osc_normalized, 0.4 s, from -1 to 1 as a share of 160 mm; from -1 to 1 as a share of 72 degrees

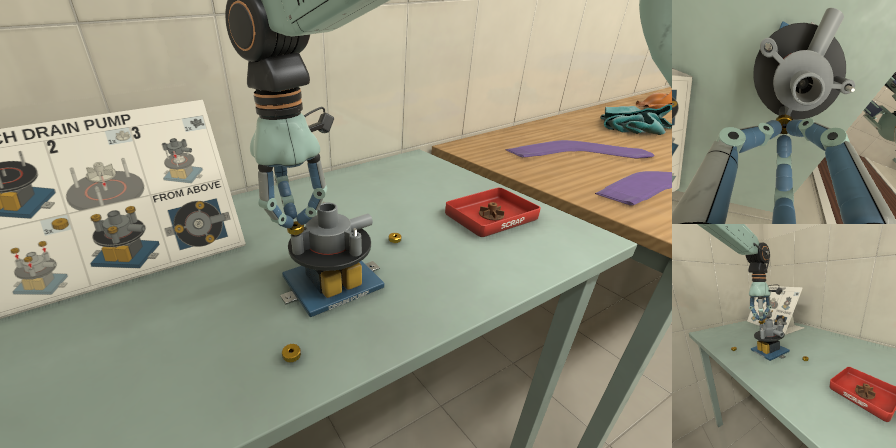R 444 338 152, -1 -1 -100, -96 -29 1, 9, tips 0 -12 146, 11 6 146, -11 6 146. Camera -51 311 422, 86 -6 -51, -10 -99 -5

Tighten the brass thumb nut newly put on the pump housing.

[0.000, 0.000, 0.000, -0.001, -0.001, 0.115, 0.88, 0.000, 0.000, 0.000, 0.000, 0.000, 0.000, 0.000, 0.000, 0.000]
